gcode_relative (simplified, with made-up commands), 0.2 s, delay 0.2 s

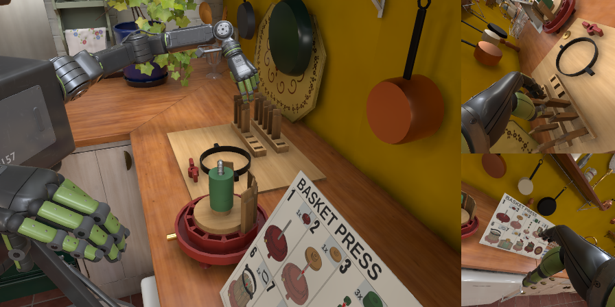R 478 -278 1223, 31 11 -94, 89 32 33, 96, tips 15 -12 123, 21 106 124, 4 106 125, -13 107 122, -28 104 102. L 430 570 1073, 23 12 -97, -60 80 -4, 21, tips 15 -29 124, 24 -65 126, 6 -65 126, -10 -40 66, -21 -39 59. Base. Camera 730 -478 1502, -28 81 -51, 95 32 -1

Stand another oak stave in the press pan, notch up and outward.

T2 G91 G1 X-0.6 Y0.0 Z-19.5
